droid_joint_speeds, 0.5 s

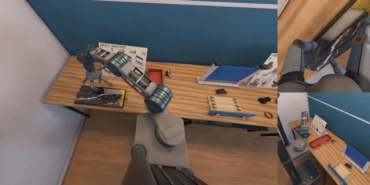R joints -32 -27 63 48 -34 73 -88, 382 553 862, -19 -1 -98, -98 1 19, 60, tips 0 -40 158, 124 0 138, 0 39 157, -124 0 138. Torso joints 581. Base. Head 6 63. Camera 3 170 1533, 45 4 -89, 10 -100 0

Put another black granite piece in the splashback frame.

[1.01, -1.08, -0.61, 1.00, 0.61, -0.36, 0.00, 0.63, 0.000, 0.000, 0.000, 0.000, 0.000, 0.000, 0.000, 0.000, 0.000, 0.000, 0.000, 0.000, 0.000, 0.000, 0.000, 0.000, 0.00, 0.00]
